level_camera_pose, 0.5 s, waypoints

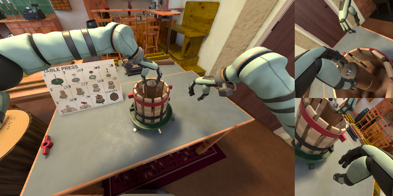R 207 296 304, 0 100 0, -51 0 86, 23, tips 12 21 104, 20 57 105, 6 57 105. L 16 260 358, 3 100 -2, -95 2 -31, 40, tips 12 -13 105, 20 -66 106, 5 -65 105. Base. Head 0 32. Camera 518, -1 71 70, 100 1 0
R552574326500600500449500586023t500500500i500500500m500500500 L504565339503600498405502469040t500500500i500500500m500500500 B500500500 E500500

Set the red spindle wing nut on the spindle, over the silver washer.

Ri500501501 L493555337502600498405501469056t500507500i500491500m500491500 E499500
